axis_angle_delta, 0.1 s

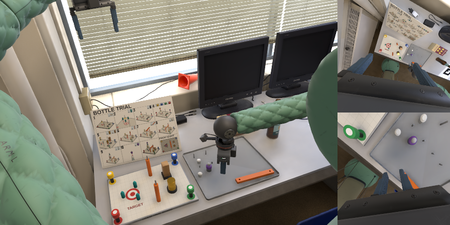R 609 -207 852, 1 0 -100, 75 -67 1, 31. L 897 104 1414, 0 0 -100, 0 -100 0, 110. Base. Camera 67 251 1585, 77 -34 -54, -46 -88 -10

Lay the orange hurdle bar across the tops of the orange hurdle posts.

right position: -1.2 -4.3 -1.2; rotation: -0.02 0.05 1.00 9.5
left position: 0.0 0.0 0.0
base: 0.0 0.0 0.0
